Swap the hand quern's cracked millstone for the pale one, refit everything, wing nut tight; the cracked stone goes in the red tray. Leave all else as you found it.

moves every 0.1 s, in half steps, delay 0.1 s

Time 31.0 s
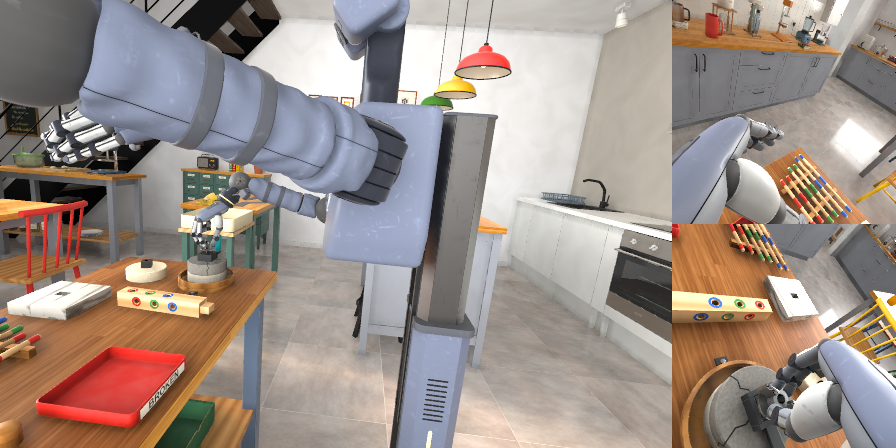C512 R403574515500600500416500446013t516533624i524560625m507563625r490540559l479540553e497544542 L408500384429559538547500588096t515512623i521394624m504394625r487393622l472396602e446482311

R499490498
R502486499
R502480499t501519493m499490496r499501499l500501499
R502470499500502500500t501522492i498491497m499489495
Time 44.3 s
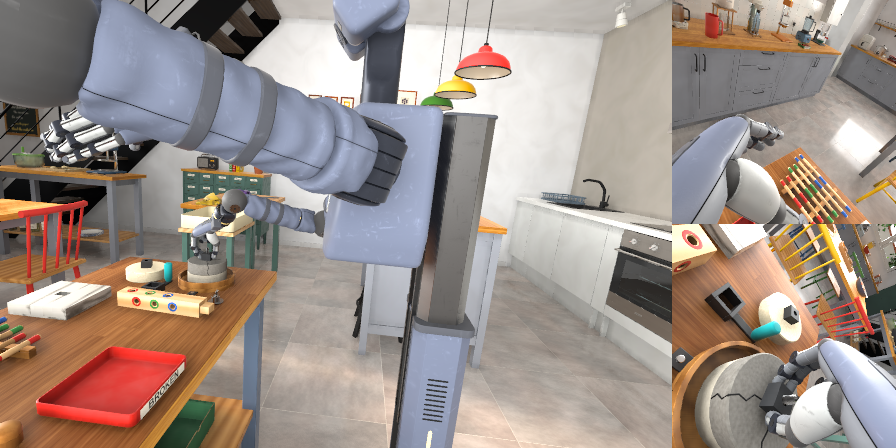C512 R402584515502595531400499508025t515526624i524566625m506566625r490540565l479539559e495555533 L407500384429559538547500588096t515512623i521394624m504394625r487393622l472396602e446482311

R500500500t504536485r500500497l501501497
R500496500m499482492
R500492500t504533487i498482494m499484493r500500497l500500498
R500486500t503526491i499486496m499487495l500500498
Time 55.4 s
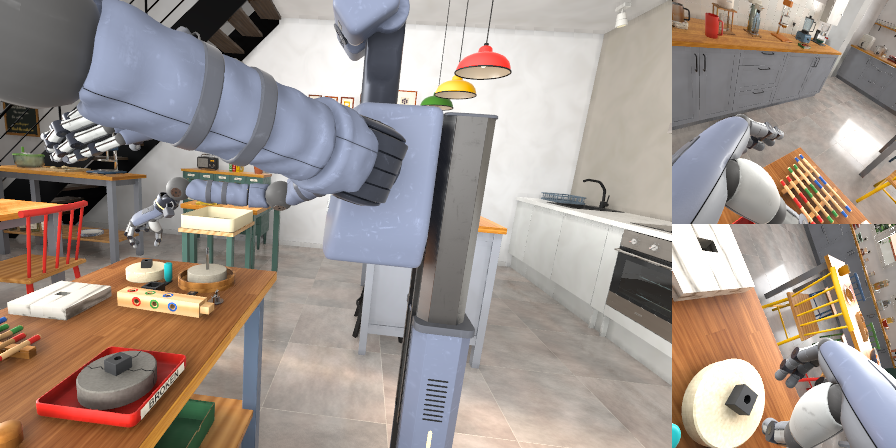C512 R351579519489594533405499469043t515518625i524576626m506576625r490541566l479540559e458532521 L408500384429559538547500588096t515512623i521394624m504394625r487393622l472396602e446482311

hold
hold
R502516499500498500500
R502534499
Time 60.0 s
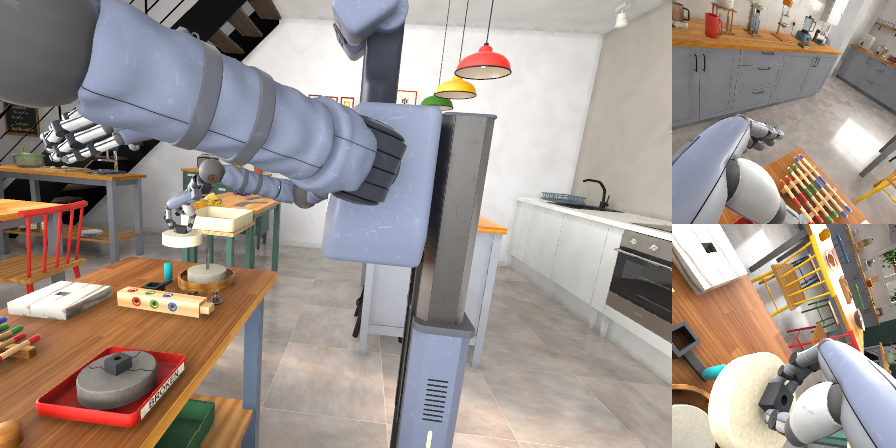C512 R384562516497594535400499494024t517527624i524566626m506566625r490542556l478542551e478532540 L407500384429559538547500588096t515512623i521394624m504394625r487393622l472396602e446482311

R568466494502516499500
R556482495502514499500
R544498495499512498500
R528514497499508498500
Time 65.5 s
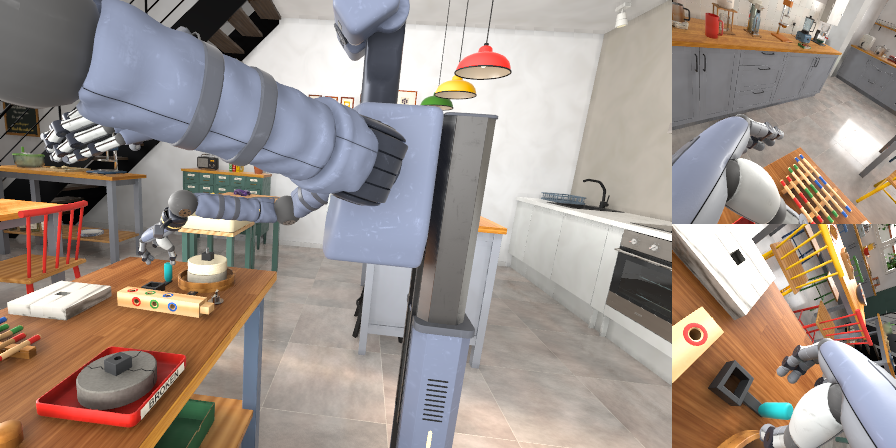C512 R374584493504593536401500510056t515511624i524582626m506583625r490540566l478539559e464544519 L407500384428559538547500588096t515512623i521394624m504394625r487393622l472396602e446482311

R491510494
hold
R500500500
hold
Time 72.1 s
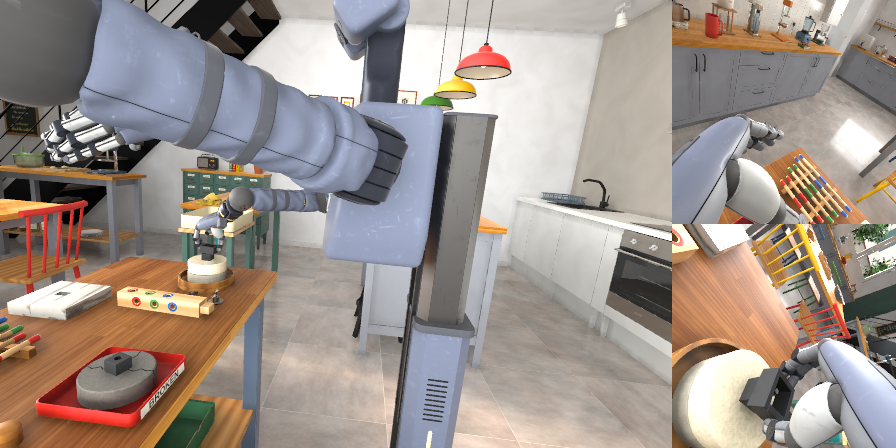C512 R403578518494592539401490508040t515518624i524573625m507573625r490542556l478541551e495536546 L408500384429559538547500588096t515512623i521394624m504394625r487393622l472396602e446482311

R498500497
R496500495
R496500495503500498500
R496500495506500495500
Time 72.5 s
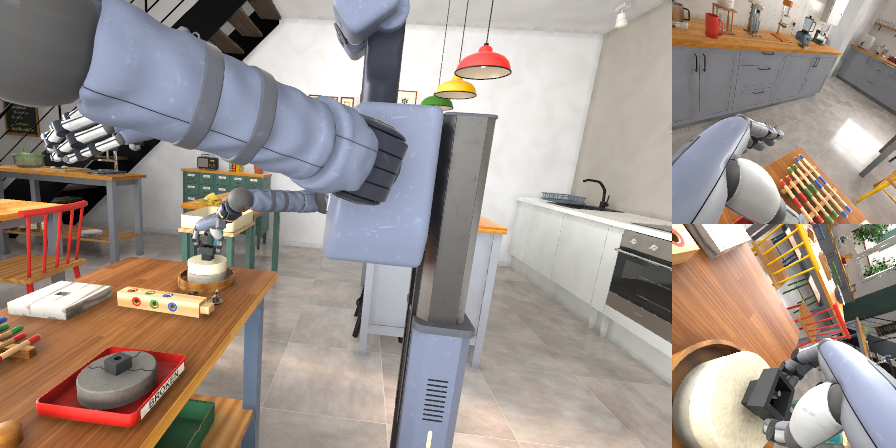C512 R402578517494592539401490508040t515518624i524573625m507573625r490542556l478541551e494536546 L408500384429559538547500588096t515512623i521394624m504394625r487393622l472396602e446482311

R496500495508500491500
R498502497508500491500
R499506496508498491500
R500508497507500492500
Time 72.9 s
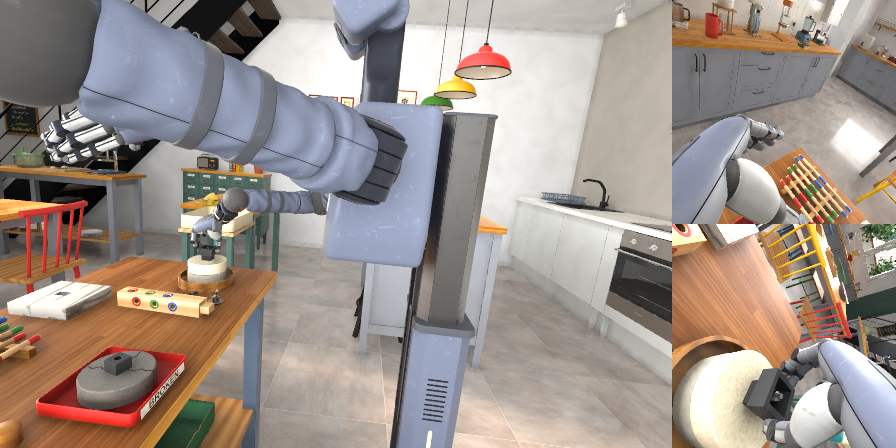C512 R402579517499590544400495508040t515518624i524573625m507573625r490542556l478541551e491537544 L407500384429559538547500588096t515512623i521394624m504394625r487393622l472396602e446482311

R502510499504500495500
R500512500
R500514500
R502512499
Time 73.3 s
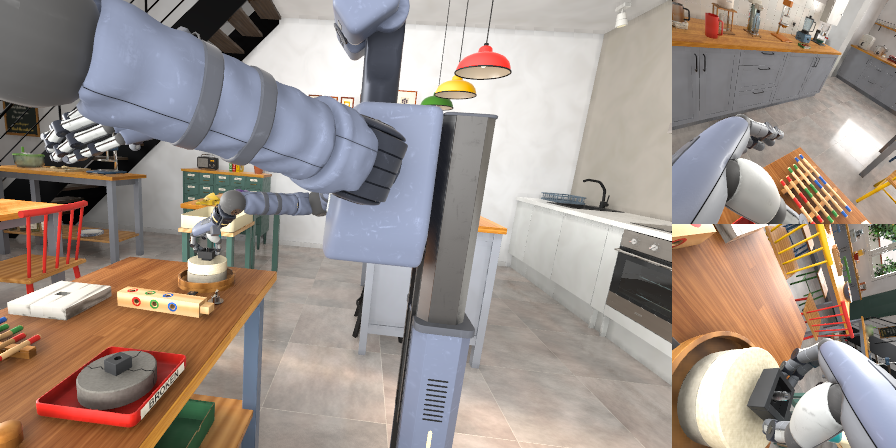C512 R402581517502589546400498507040t515518624i524573625m507573625r490542556l478541551e489538543 L407500384429559538547500588096t515512623i521394624m504394625r487393622l472396602e446482311

R502510499t504532491m499485494r499501499
hold
hold
hold
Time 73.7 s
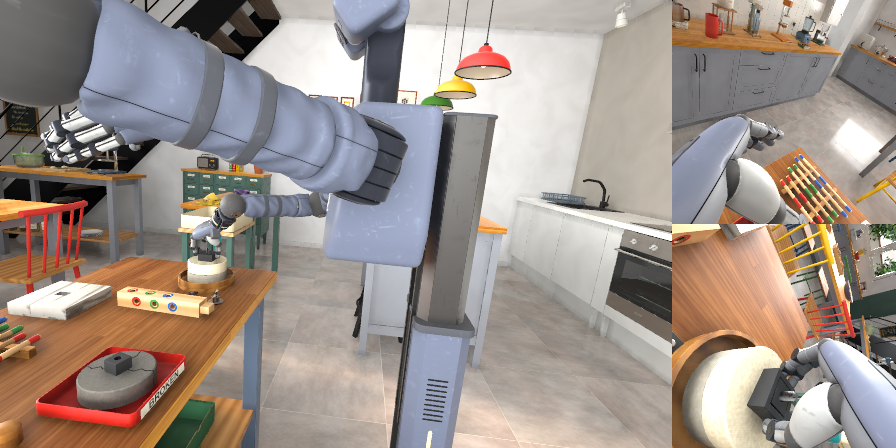C512 R402583517502589546400498507040t515518624i524573625m506573625r490543556l478542551e489539542 L407500384429559538547500588096t515512623i521394624m504394625r487393622l472396602e446482311

Rt501517497i499492499m500492498
Rt499500500i500499500m500499500
R500496500t500499500i500501500m500501500
R500492500t500497500i500503500m500503500
R502476499t500497500i500504500m500504500
R502458496t500497500
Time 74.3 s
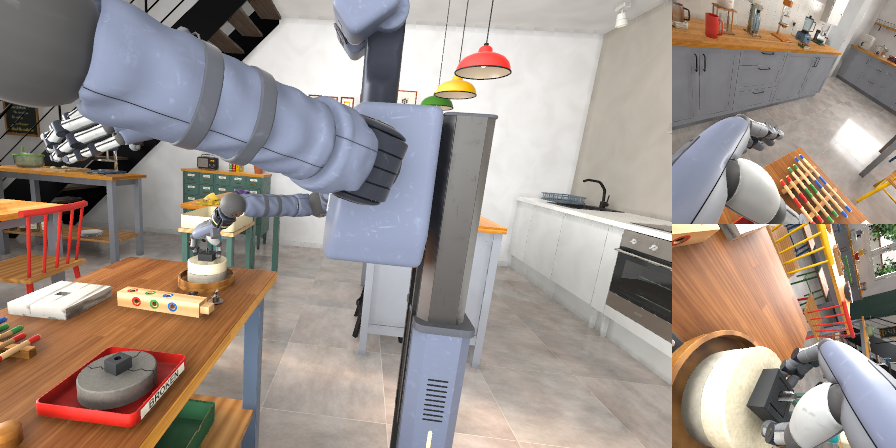C512 R402583517502589546400498507045t515515625i524575626m506575626r490543556l478542551e489539542 L407500384429559538547500588096t515512623i521394624m504394625r487393622l472396602e446482311

R511446484494498499500t500498500r500499502l500499501
R519446466487494500500t500501500r500498506l501497503
R531476442476490498500r500499504l501498505e508490511
R542510423470486497500t500502500r501497504
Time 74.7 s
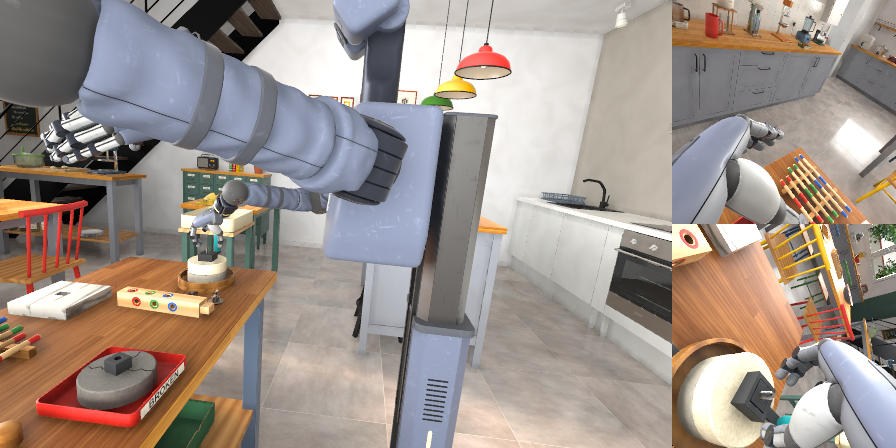C512 R404573513501590543400498505050t515513625i524578626m507578626r490542558l478540552e489536544 L407500384428559538547500588096t515512623i521394624m504394625r487393622l472396602e446482311

R547532417468486497500r500499505l500500502
R546538418468486497500l500500502
R539536425470488497500
R533532435474490499500r500500502l501500502
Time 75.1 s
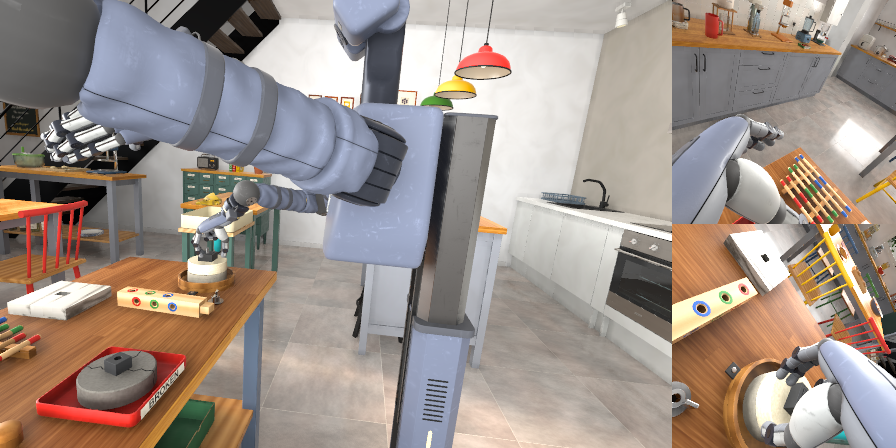C512 R413578495499598521400500495049t515514625i524578626m507578626r490540564l478539556e494539545 L408500384429559538547500588096t515512623i521394624m504394625r487393622l472396602e446482311

R531528444477490500500r500500501
R525524454482492499500l500500502
R517522467486494498500l500500502
R510520477490496500500
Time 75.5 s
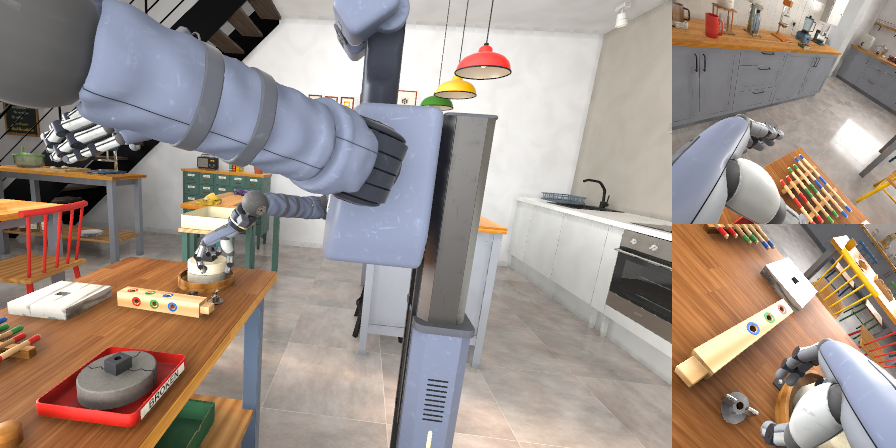C512 R420584482499600505401500488048t515515625i524578626m506578626r490540566l479539558e498542544 L408500384429559538547500588096t515512623i521394624m504394625r487393622l472396602e446482311

R506514491
R503504498499500498500
R500500500
hold
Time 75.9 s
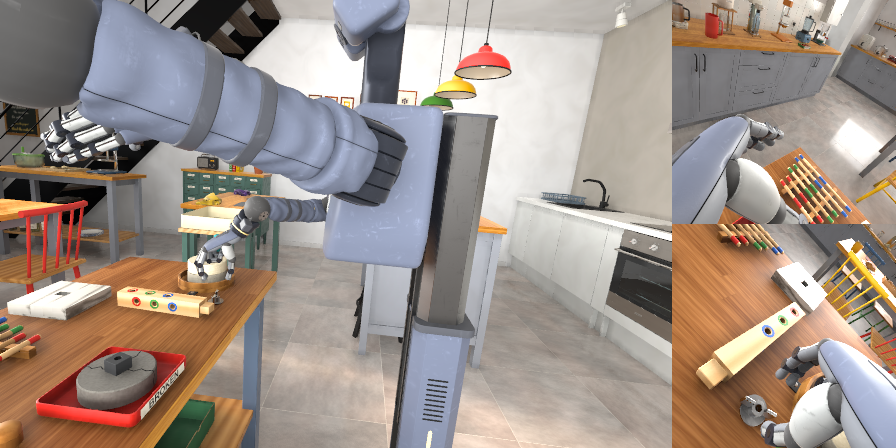C512 R422587479500600500401500486048t515515625i524578626m506578626r490540566l478539560e499544543 L408500384429559538547500588096t515512623i521394624m504394625r487393622l472396602e446482311

R500502500t500504500i500495500m500495500
R500516503t500505500m500494500
R500532503t500505500i500494500m500494500
R500544503500498500500t500505500i500496500m500495500
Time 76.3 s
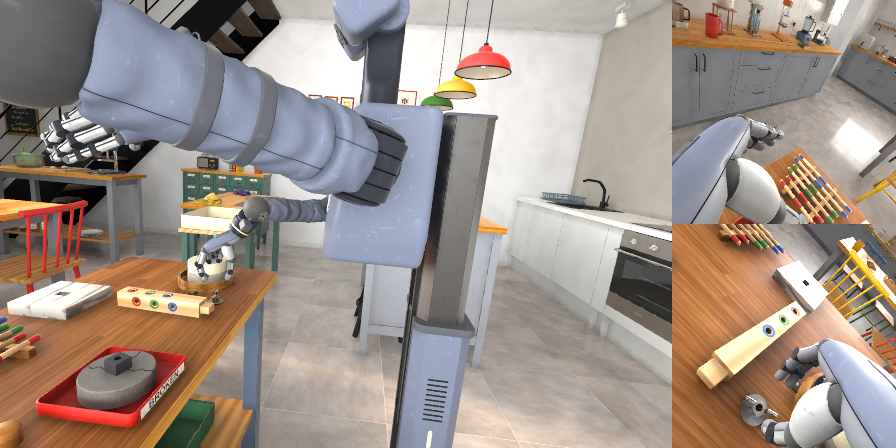C512 R421588479500600500401500486042t515517625i524574626m506574626r490540566l478539560e499544543 L408500384429559538547500588096t515512623i521394624m504394625r487393622l472396602e446482311

R500548503t500504500i500497500
R498544501t500503499i500498499m500498499
R498538501t500511498i499494499m500494498r500501498l500500498
R500530500t500501500i500499500m500501500r500501500l501500500
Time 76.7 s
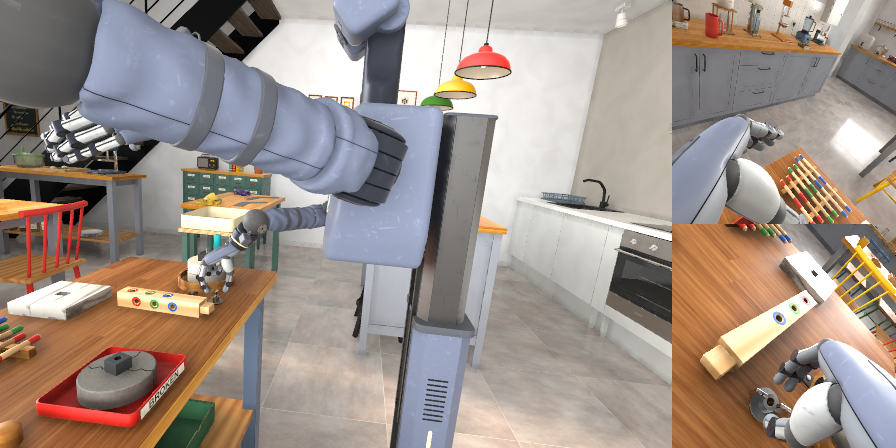C512 R421598480500600500401500486032t515522624i524570625m506570625r490540566l478539560e501547542 L408500384429559538547500588096t515512623i521394624m504394625r487393622l472396602e446482311

R502524499i500501501m500501501r500500501
R502514499m500503501
hold
hold
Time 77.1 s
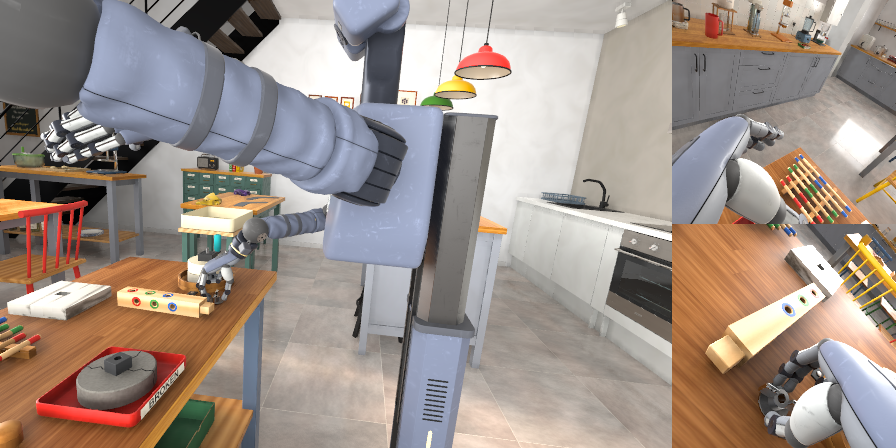C512 R421603479500600500401500486030t515524624i524569626m506569625r490540566l479539560e502549541 L408500384429559538547500588096t515512623i521394624m504394625r487393622l472396602e446482311

hold
Rt500509500i500493500m500491500
Rt500511500m500489500
Rt500506500i500493500m500494500
Ri500494500
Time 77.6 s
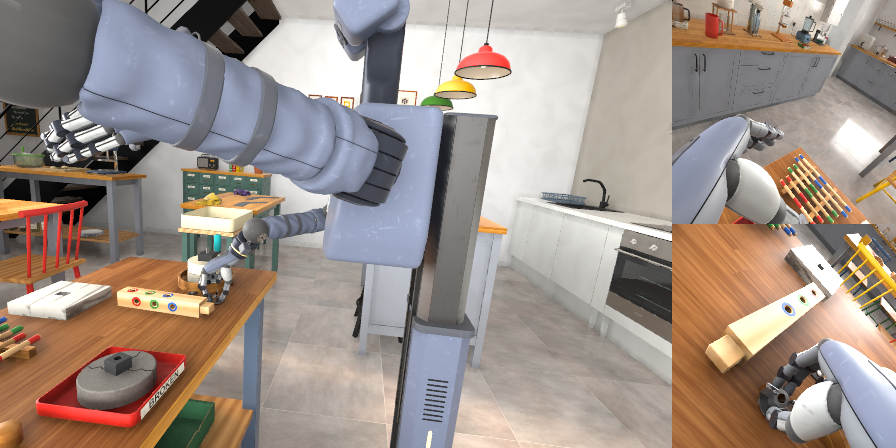C512 R421603479500600500401500486018t515530625i524563626m507563626r490540566l479539560e502549541 L408500384429559538547500588096t515512623i521394624m504394625r487393622l472396602e446482311

Rt500510497i499494498m499494497r500500499l500500499
Rt502521493i498490496m499489495r500500497l500500497
Rt502521492
Rt502519493i499493497r500500497l501500497
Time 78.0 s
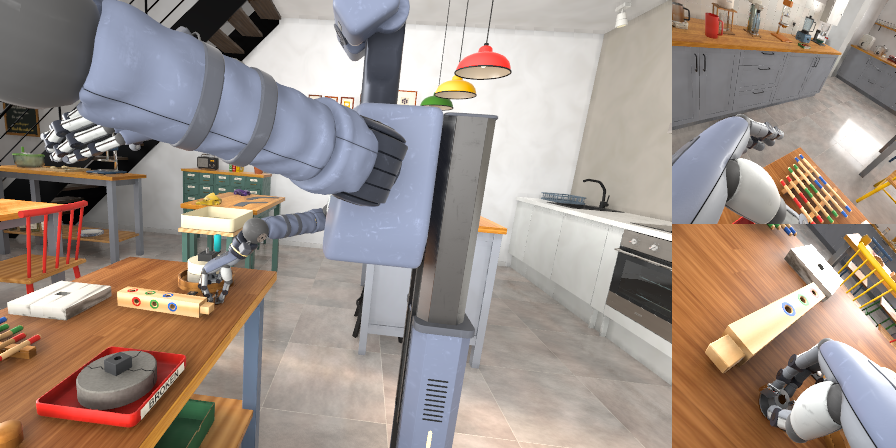C512 R421603479500600500401500486014t515532624i523560625m506562625r490540564l479539558e502549541 L408500384429559538547500588096t515512623i521394624m504394625r487393622l472396602e446482311

Rt501519493i499492497m500489495r500500497l501501497
R500498500i499491497
R500496500r500500497l500500498
R498494501r500500497l500500498
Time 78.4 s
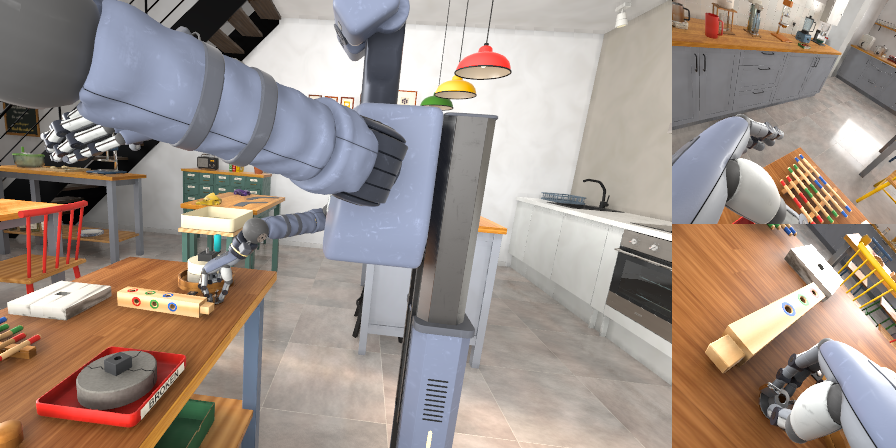C512 R421603479500600500401500486013t516533624i524560625m506562625r490540561l479540555e502549541 L408500384429559538547500588096t515512623i521394624m504394625r487393622l472396602e446482311

R498490501
R500486500e495488506
R500478500r500501498l500501498
R501470502
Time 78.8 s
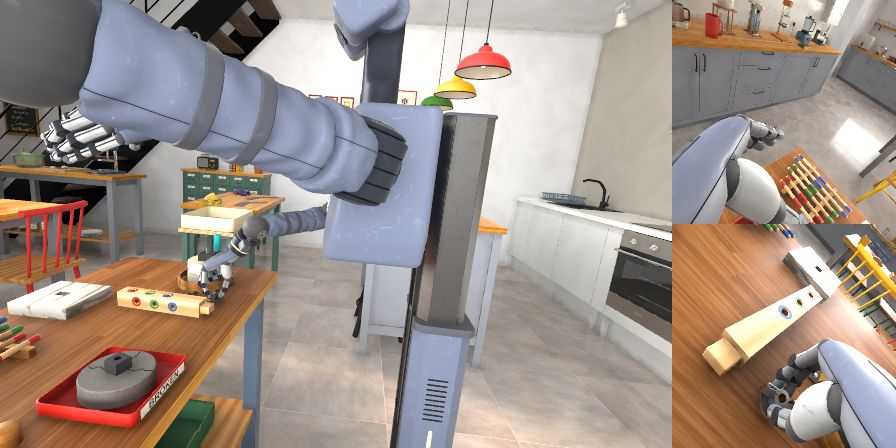C512 R421600480500600501401500486013t516533624i524560625m506562625r490540559l479540553e502547541 L407500384428559538547500588096t515512623i521394624m504394625r487393622l472396602e446482311

R498458507t501521492i498491497m499487495
R492448516t501524491i498489496m499486494r499501499l500501499
R483440530t501527489i498488495m499485493
R473436548r500502499
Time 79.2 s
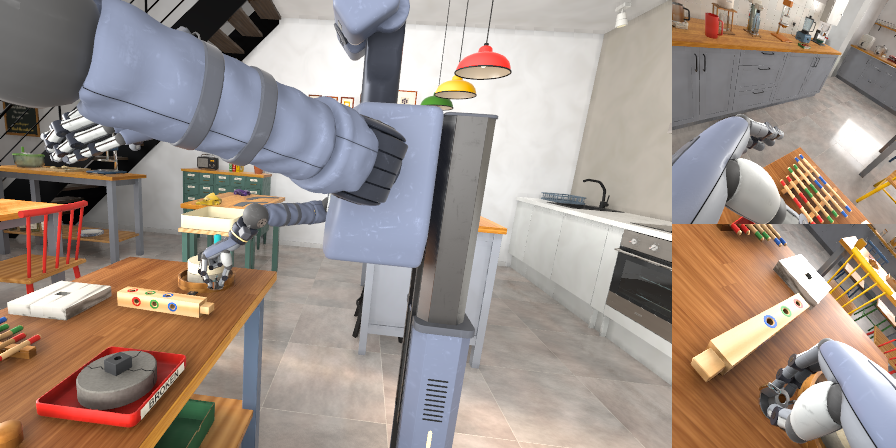C512 R420591482500600500401500486013t516533624i524560625m506562625r490541557l478541551e500544544 L408500384429559538547500588096t515512623i521394624m504394625r487393622l472396602e446482311

R467436563i498488496
R463438571t503526489
R463438571
R465442567
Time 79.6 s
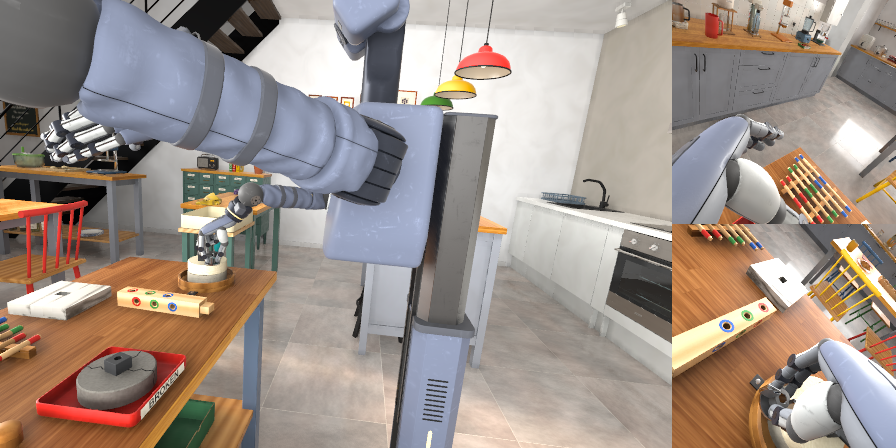C512 R413578496500600500401500486012t514533624i525559625m505562625r490543556l478542551e500534549 L408500384428559538547500588096t515512623i521394624m504394625r487393622l472396602e446482311

R469446561t503525490i497489496r499501500
R473452553t503524491
R477458545
R480464540t503522492i498490497m500486494
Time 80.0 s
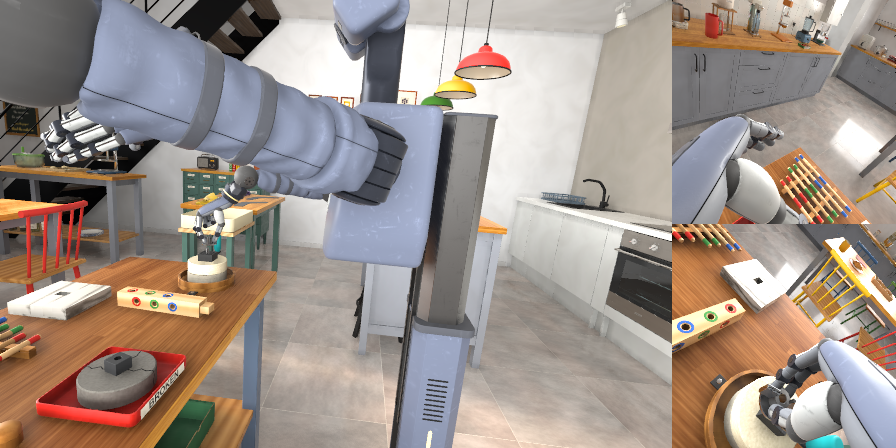C512 R406567508500600500401500485012t515533624i524559625m505562625r490543556l478542551e499527552 L408500384428559538547500588096t515512623i521394624m504394625r487393622l472396602e446482311

R484472535m500487494
R486478525t502521492i498491496
R492484516m500488495
R495492506t502520493i498492497
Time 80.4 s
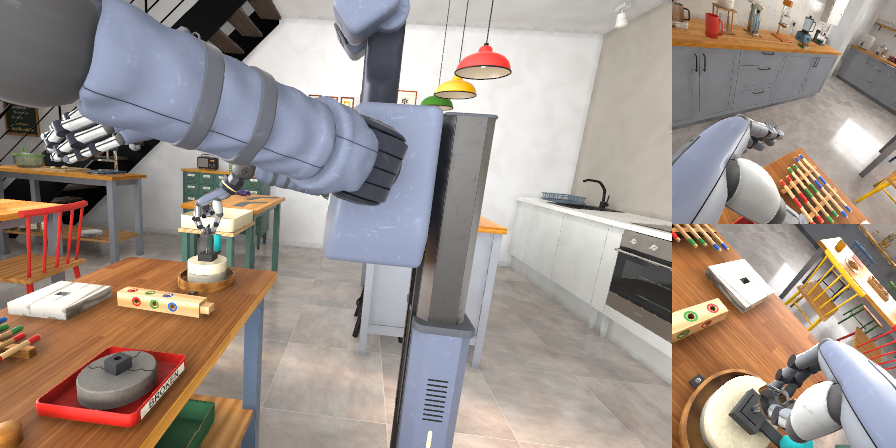C512 R403561515500600500401500486013t515533624i524559625m506562625r490543556l478542551e499525552 L408500384428559538547500588096t515512623i521394624m504394625r487393622l472396602e446482311

Rt502522492i498490497m500487494
Rt503524490i498489496m500485493
hold
R502508499t502523491m499486493
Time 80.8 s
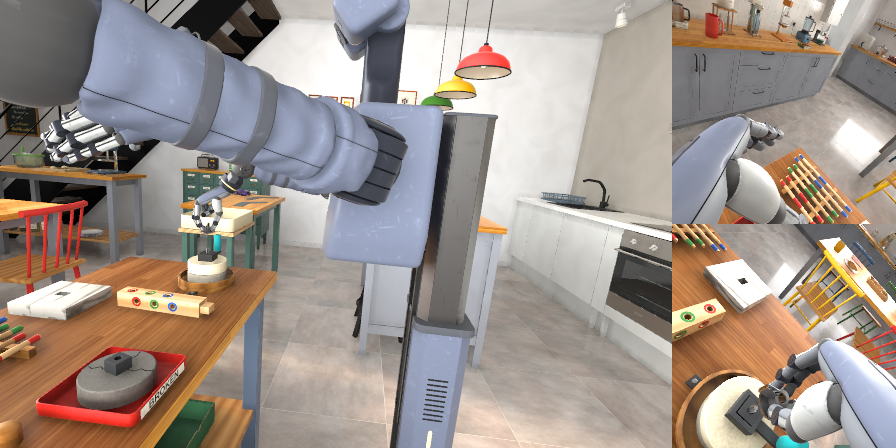C512 R402561515500600500401500486013t515533624i524559625m507562626r490543556l478542551e498524552 L407500384429559538547500588096t515512623i521394624m504394625r487393622l472396602e446482311

R502526499i497490496
R500540497
R500542497
R502538499t503525490m500486493
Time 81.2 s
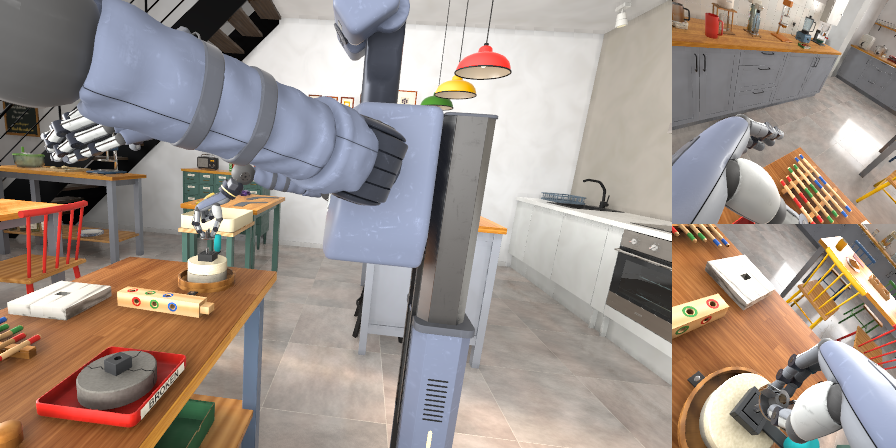C512 R402567515500600500401500486013t515533624i523559625m506562625r490543556l478542551e499526552 L408500384429559538547500588096t515512623i521394624m504394625r487393622l472396602e446482311

R502530499
R502524499500504500500t503526489i498489496m499485493
R500516500498512501500
R500512500498518501500
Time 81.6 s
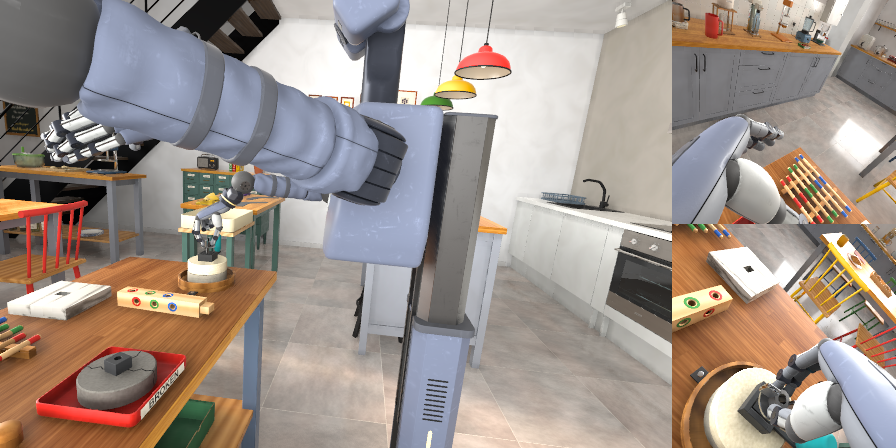C512 R403573515500600500401500488013t516533624i523559625m506562625r490543556l478542551e500528551 L408500384429559538547500588096t515512623i521394624m504394625r487393622l472396602e446482311

R499510498500524500500t502526490i498488496
R500510497500528500500
R502508499500528500500
R502504499500528500500t501525490e491508494
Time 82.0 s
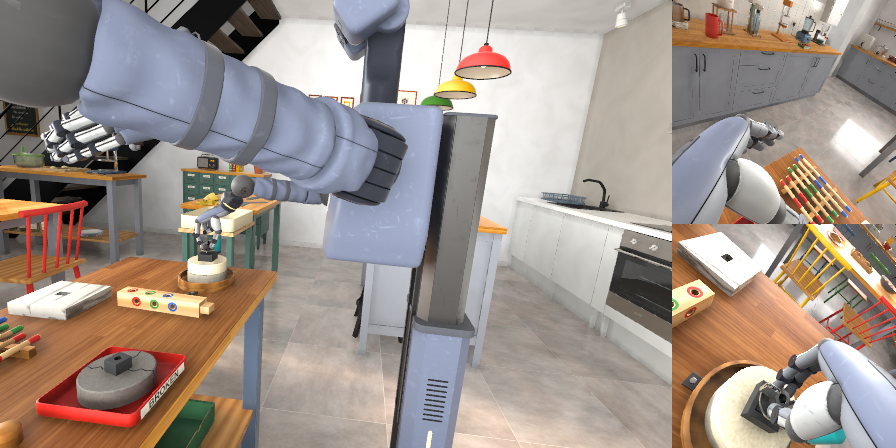C512 R402575515499600500400499506012t516533624i523560625m505562625r490543556l478542551e499531550 L407500384429559538547500588096t515512623i521394624m504394625r487393622l472396602e446482311

R500502497500530500500t501523491i498489496
R502502499500532500500t501522491i499490496m500486493
R502500499502532499500t502521492i499491497m500486494
R502500499500530497500
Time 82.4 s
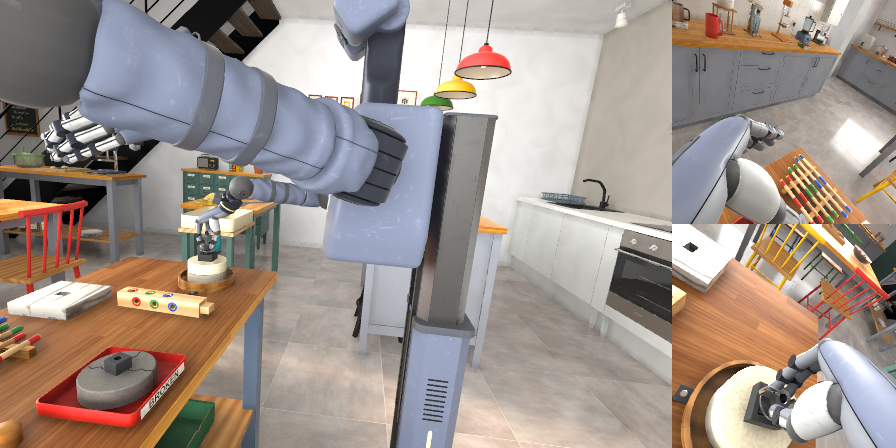C512 R402576515499600500404499528012t514533624i524559625m505562625r490543556l478542551e497533549 L408500384429559538547500588096t515512623i521394624m504394625r487393622l472396602e446482311

R502500499499530498500
R502500499500524500500
R502500499500512500500t504520493
hold
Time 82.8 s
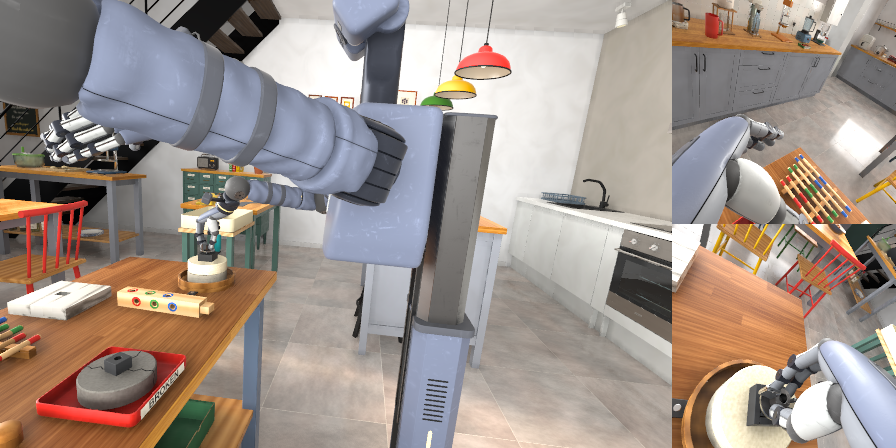C512 R402576514499600500411499546012t513534624i524559625m505562626r490543556l478542551e494536546 L407500384429559538547500588096t515512623i521394624m504394625r487393622l472396602e446482311

Rt504519493
Ri498492497
Rt501510497i499496498m500493497
Rt499500500i500499500m500499500
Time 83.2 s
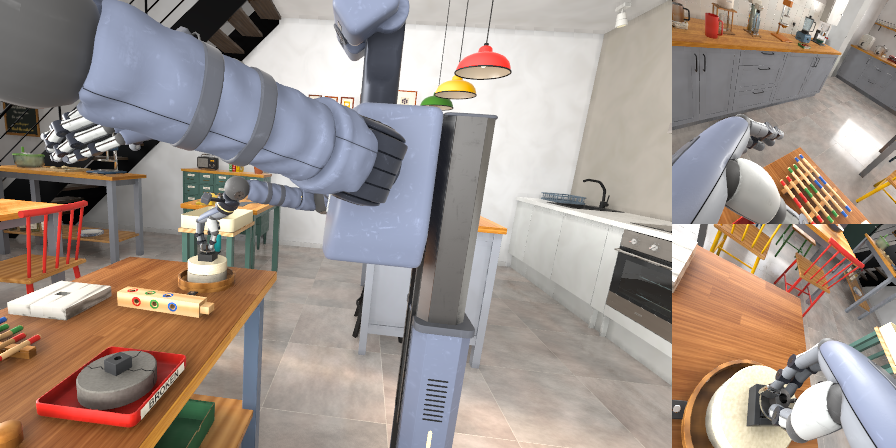C512 R402576515499600500411499546013t514533624i524559625m505563626r490543556l478542551e493537546 L407500384429559538547500588096t515512623i521394624m504394625r487393622l472396602e446482311

R502498499t500498500i500501500m500501500
Rt500497500i500502500m500502500
R502490499t500497500i500504500m500503500
R503476500t500493500i500509500m500507499r500499502l500499501
R501466502502494506500t501492500i499511500m501508499r500498505l501497503
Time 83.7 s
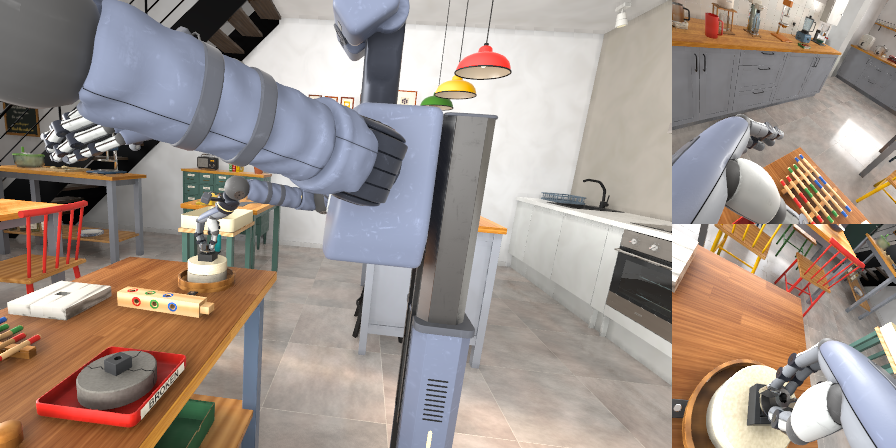C512 R402575514500600500411500546019t514530624i525562625m505566626r490543556l478542551e493536546 L407500384429559538547500588096t515512623i521394624m504394625r487393622l472396602e446482311

R503466500504486512500i499507500m501505499r500499504l501498505
R503472500506480518500m501501500r501497504
R504480502506478521500r500498504l500500502
R504486502507478522500i500499500l500501503
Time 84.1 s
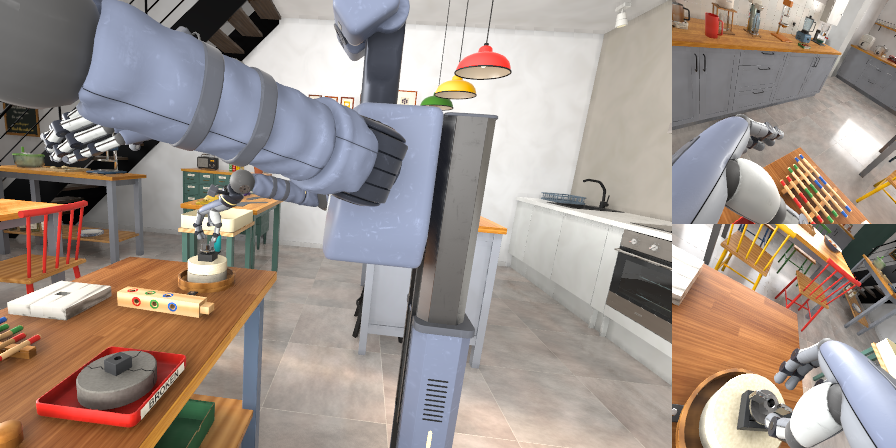C512 R402568515492600502408491538035t514523624i524572625m506573625r490541561l479539555e497533548 L408500384429559538547500588096t515512623i521394624m504394625r487393622l472396602e446482311

R503488500507478522500m500499500r500500502
R503488500507476522500r500500502l500500503
R503488500507476522500
R503492500505482516500
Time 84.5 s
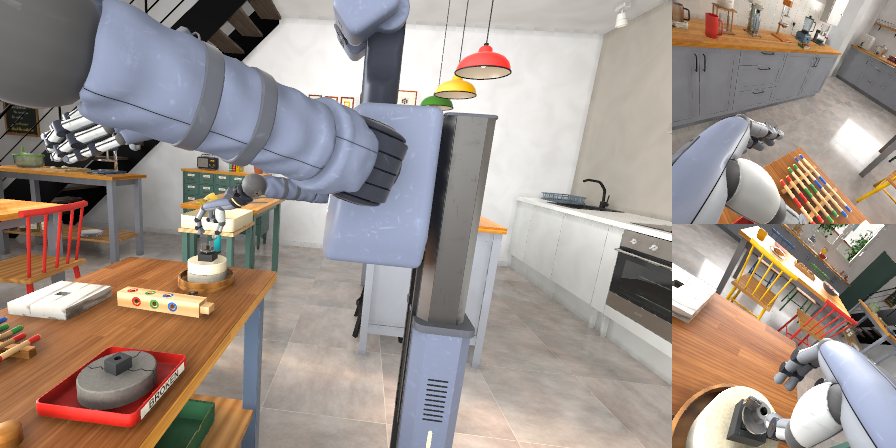C512 R402565515475597504406474521034t514522624i524571625m506572625r490540564l478540558e505529552 L408500384429559538547500588096t515512623i521394624m504394625r487393622l472396602e446482311

R503496500502490509500r500501501l501500501
hold
R500500500500500500500
hold
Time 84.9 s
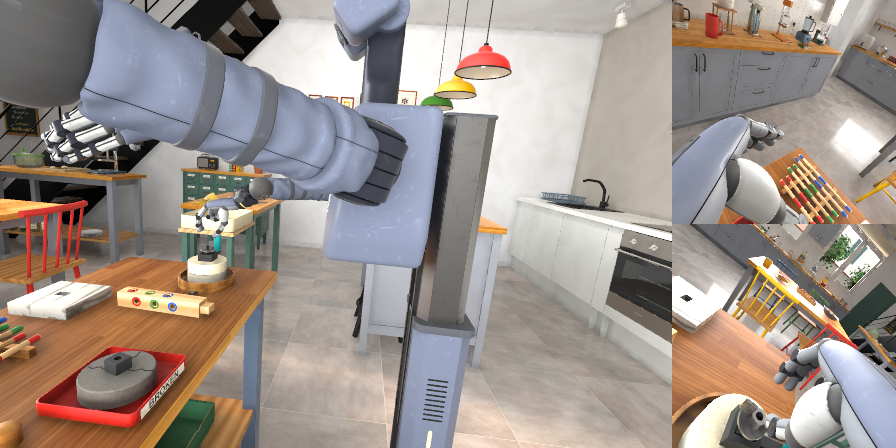C512 R403564515467594504407467512034t514522624i524571625m506571625r490540566l479539560e510526554 L408500384428559538547500588096t515512623i521394624m504394625r487393622l472396602e446482311

hold
R500500500t505502501i500504500m500501500
Rt528514498i502523499m500514503r500499505l500499501
Rt548535486i503545492m500541502r498509534l499500516
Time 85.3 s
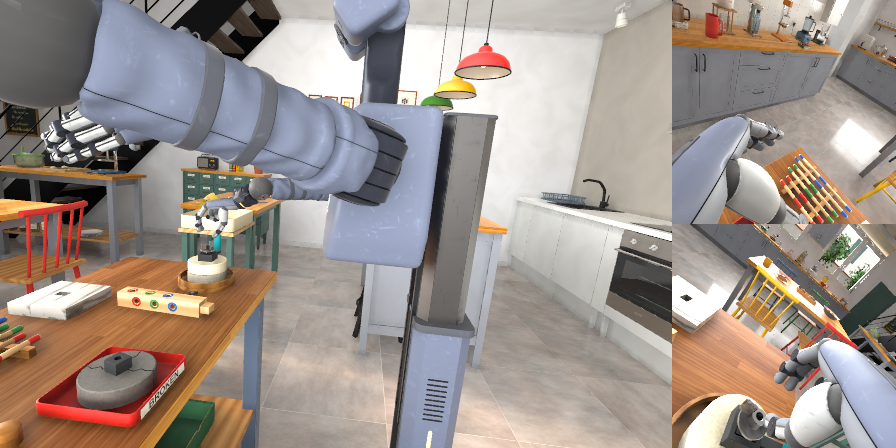C512 R402564515467594504407467512034t518523624i524573626m506572625r490540566l479539560e510526554 L408500384428559538547500588096t515512623i521394624m504394625r487393622l472396602e446482311

Rt547553469i503562476m499559492r493551554l492520539
Rt522561457i501548474m498560479r493595532l483563537
Rt495550462i500525481r494589502l480578511
Rt486531476i500508492r499552482l485560488
